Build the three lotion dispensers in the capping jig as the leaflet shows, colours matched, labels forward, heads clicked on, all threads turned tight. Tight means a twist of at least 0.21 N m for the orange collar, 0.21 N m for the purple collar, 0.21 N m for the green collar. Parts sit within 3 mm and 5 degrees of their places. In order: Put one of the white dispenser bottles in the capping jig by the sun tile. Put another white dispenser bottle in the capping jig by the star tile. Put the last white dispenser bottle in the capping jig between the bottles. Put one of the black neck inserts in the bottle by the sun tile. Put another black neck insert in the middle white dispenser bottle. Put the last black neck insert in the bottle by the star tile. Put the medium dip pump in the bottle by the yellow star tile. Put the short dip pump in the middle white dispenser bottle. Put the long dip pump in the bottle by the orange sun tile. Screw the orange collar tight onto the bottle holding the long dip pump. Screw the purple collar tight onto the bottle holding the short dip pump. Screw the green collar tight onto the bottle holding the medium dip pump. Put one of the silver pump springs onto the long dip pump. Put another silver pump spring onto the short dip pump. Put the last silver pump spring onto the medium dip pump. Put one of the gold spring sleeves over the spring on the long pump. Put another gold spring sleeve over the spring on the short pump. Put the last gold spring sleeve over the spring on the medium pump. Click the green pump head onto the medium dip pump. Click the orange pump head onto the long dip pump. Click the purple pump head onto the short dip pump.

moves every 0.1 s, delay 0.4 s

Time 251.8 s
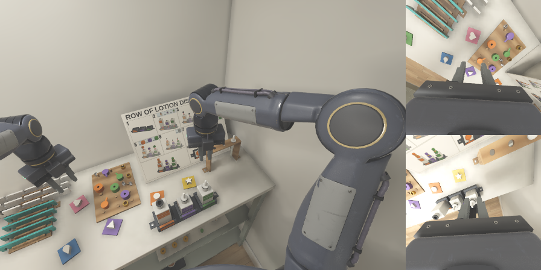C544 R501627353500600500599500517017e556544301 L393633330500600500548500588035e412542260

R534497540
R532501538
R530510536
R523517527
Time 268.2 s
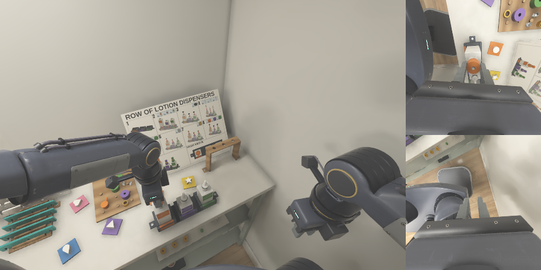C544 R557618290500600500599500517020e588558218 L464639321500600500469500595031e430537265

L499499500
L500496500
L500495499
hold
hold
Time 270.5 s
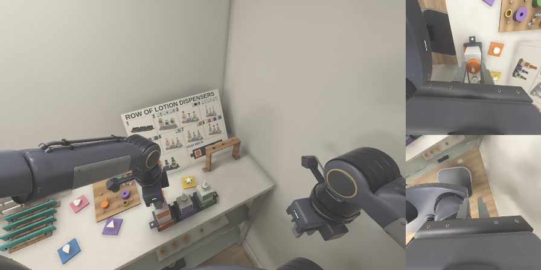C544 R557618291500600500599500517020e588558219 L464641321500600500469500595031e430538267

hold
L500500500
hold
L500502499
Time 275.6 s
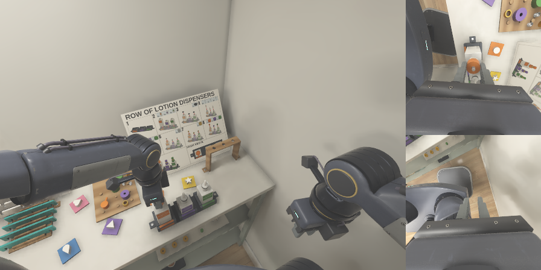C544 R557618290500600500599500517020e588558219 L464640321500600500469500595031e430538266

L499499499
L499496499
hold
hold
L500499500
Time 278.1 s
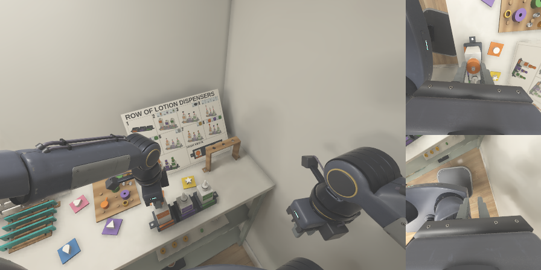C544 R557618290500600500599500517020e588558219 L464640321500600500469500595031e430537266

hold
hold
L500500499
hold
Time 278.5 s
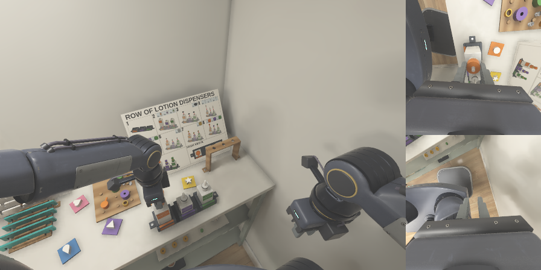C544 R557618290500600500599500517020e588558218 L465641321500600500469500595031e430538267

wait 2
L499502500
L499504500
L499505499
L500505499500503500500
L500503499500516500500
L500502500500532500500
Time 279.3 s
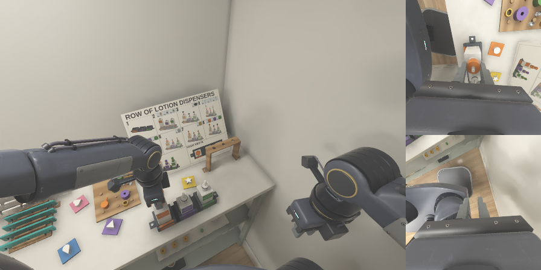C544 R557618290500600500599500517020e588558219 L465642321500600500469500595031e431538267

L499502499500546500500
L499502499500555500500
L499502499500558500500
L500502499500559500500
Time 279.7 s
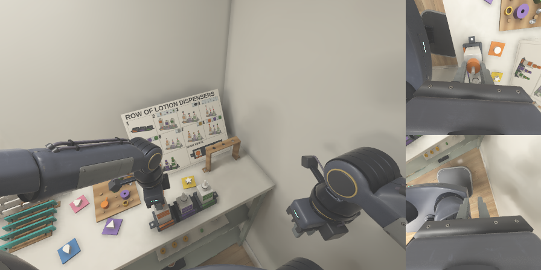C544 R557618291500600500599500517020e588558219 L465643321500600500477500597031e431538268

L500502499500558500500
L499502499500559500500
L499502499499559500500
L499502499500560500500
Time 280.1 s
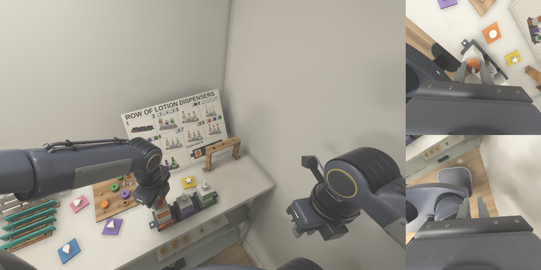C544 R557618290500600500599500517020e588558219 L464643321500600500548500588031e427539269

L499502499500560500500e488506507
L499502499500559501500
L499502499500560501500
L498502499500558500500
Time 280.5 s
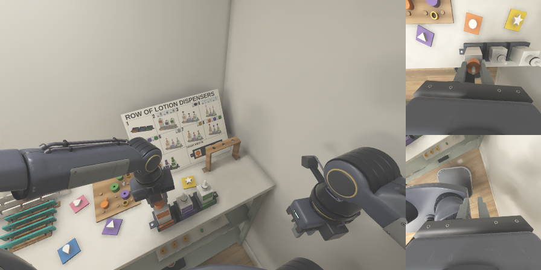C544 R557618290500600500599500517020e588558219 L465643321500600500597500525031e424541271

L498502499500559500500
L498502499500558501500
L499502500500558501500
L498502500500559501500
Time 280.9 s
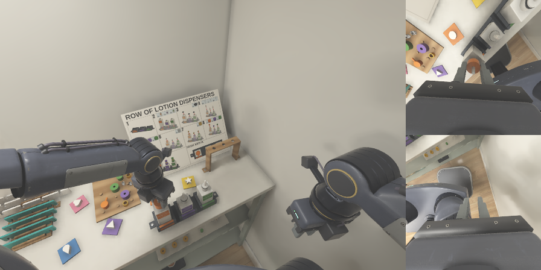C544 R557618290500600500599500517020e588558219 L465644321500600500589500454031e420543273

L498502500500559501500
L498502500500559500500e487510507
L498502500501558500500
L498502500501559500500
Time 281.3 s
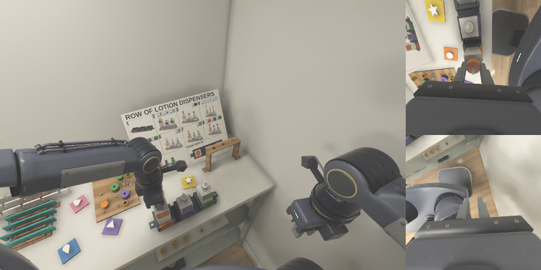C544 R557618290500600500599500517020e588558219 L465644321500600500515500401031e416545275

L499502500501558501500
L499501500501559501500e486513510
L499501500500560500500
L498501500500557500500
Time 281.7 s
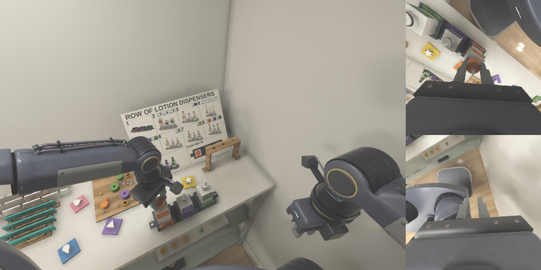C544 R557618290500600500599500517020e588558219 L465643321501600500437500422031e411548277

R500500499 L499501500500553500500
L499501500501543500511
L499501500501526500500
hold
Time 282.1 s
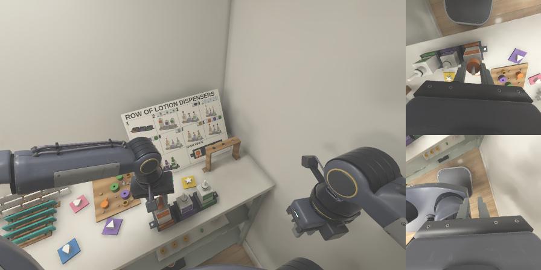C544 R557618290500600500599500517020e588558219 L465644321500600500401500483031e406553281

hold
hold
hold
L500500499500498500500
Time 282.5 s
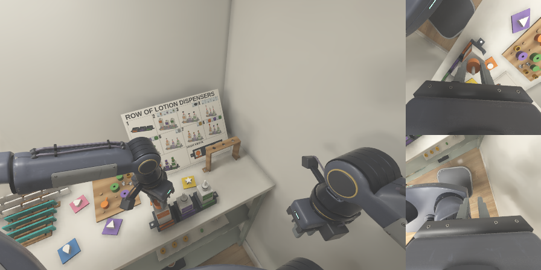C544 R557618290500600500599500517020e588558218 L465644321500600500414500551031e402557283

L500500499500484500500
L500499499500468500500
L500499499500454500500
L500499500500446500500
L500500500500442500500
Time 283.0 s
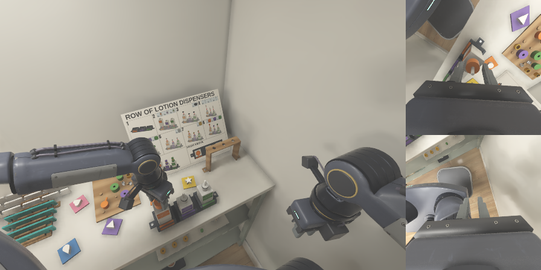C544 R557618290500600500599500517020e588558218 L465644321500600500414500551042e402557283

L500499499500442500500
L499499499500442500500
L499500499500442500500
L500500499500442500500
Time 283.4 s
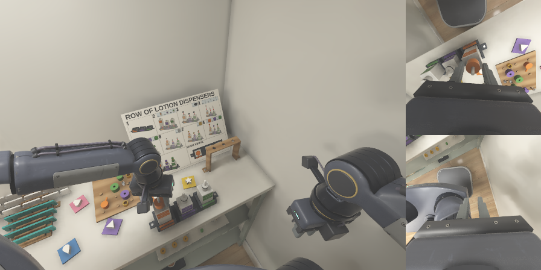C544 R557618290500600500599500517020e588558218 L465644321500600500400500495042e406553280

L500500499500442500500
L500499500500442500500e508494496
L500499500500443500500
L500500499500442500500
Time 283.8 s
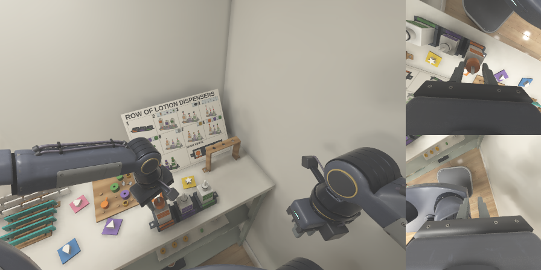C544 R557618290500600500599500517020e588558218 L464644321500600500430500429042e411548277

L500500499500441500500
L499499499500441500500
L499499500500442500500
L500500499500443500500
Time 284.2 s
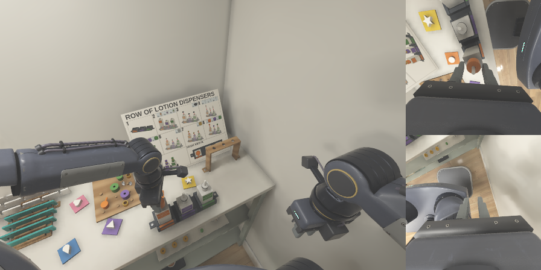C544 R557618290500600500599500517020e588558218 L465644321500600500515500401042e415545275

L500500499500442500500
L500500499500442500500
L499499500500443500500
L500499500500442500500
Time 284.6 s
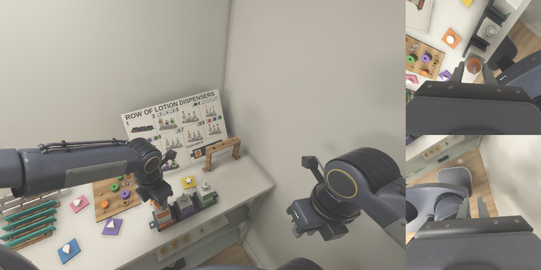C544 R557618290500600500599500517020e588558218 L464644321500600500584500445042e420543273

L500499499501443500500
L500500499501449500500
L500500499500457500460
L499500499500474500460
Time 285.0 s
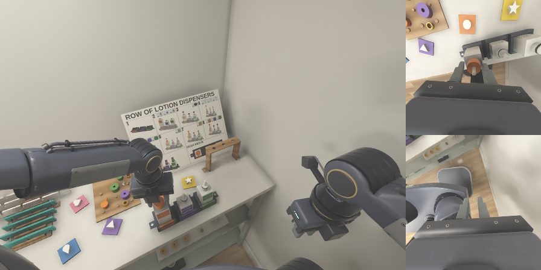C544 R557618290500600500599500517020e588558218 L464644321500600500597500525042e424541271

L499500499500490500460
hold
L500500500500500500462
hold
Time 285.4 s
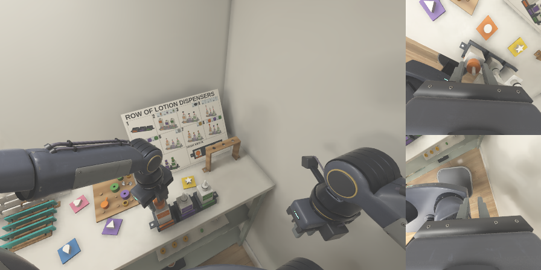C544 R557618290500600500599500517020e588558218 L465644321500600500562500579042e428539270

hold
hold
L500499499500516500500
L500500499500532500500e491503503
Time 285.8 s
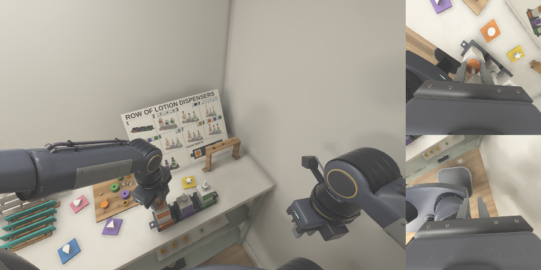C544 R557618290500600500599500517020e588558218 L464644321500600500549500587031e428539270

L499500499500545500500
L499500499500551499500
L499500499499555500500
L500500499499556500500
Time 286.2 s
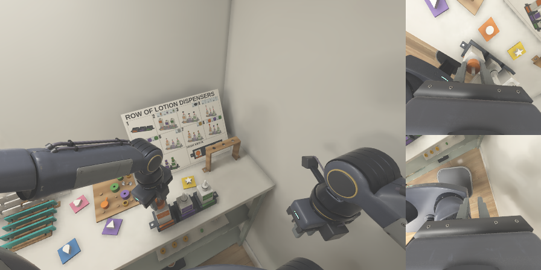C544 R557618290500600500599500517020e588558218 L465644321499600500561500579031e428539270

L500500499500556501500
L499500499500555500500
L499500499500556500500
L499500499499556501500
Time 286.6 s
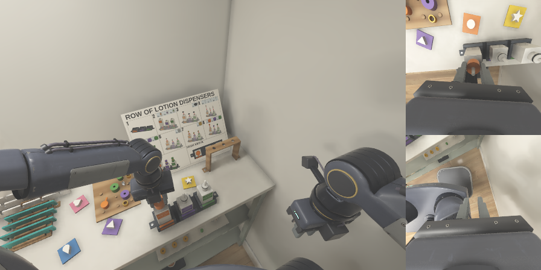C544 R557618290500600500599500517020e588558218 L465644321500600501596500529031e424541271

L499500499500556501500
L499500499500555501500
L499500499500556501500
L499500499500556501500
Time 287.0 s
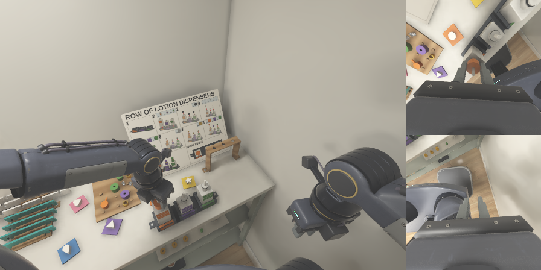C544 R557618290500600500599500517020e588558218 L465644321501600500582500443031e420543273

L499500499500555500500e488509507
L499500500500556500500
L499500500500555501500
L499500500500555501500
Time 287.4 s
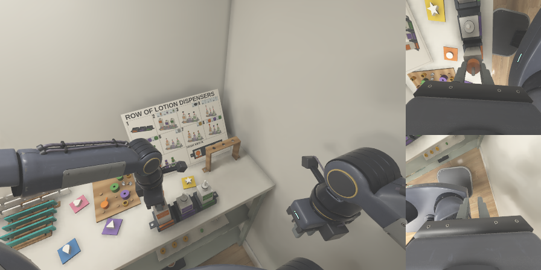C544 R557618290500600500599500517020e588558218 L465644321500600500526500404031e416545275

L499500499500549500500
L499500499501542500500
L499500499501537500500
L500500500500531500500
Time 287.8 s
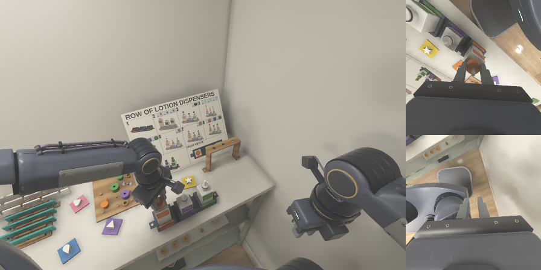C544 R557618290500600500599500517020e588558218 L465644321500600500450500413031e412548277

L500500500500524501500
L499500500500518501500
L499500500501511500500
hold
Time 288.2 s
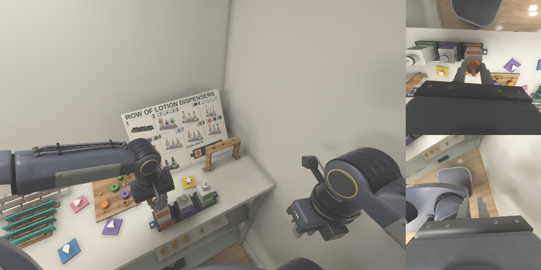C544 R557618290500600500599500517020e588558218 L465645321501600500406501465031e408551279

hold
L499500499500501501512
hold
hold
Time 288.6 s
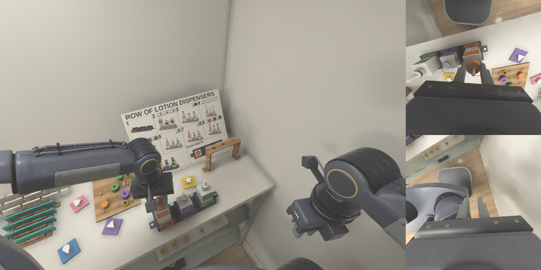C544 R557618290500600500599500517020e588558218 L465645321500600500401500485031e407552280

hold
hold
hold
L500497500
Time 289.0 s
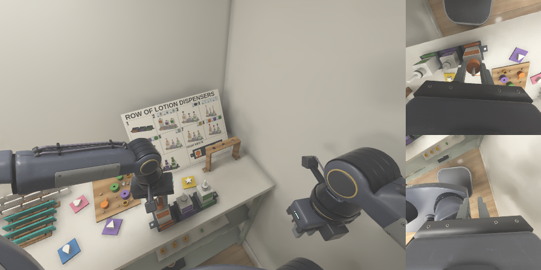C544 R557618290500600500599500517020e588558218 L465645321500600500401500485031e407552280

L500486500500499500500
L499474500500497500500
L494468502500487500500
L488472505500476500500
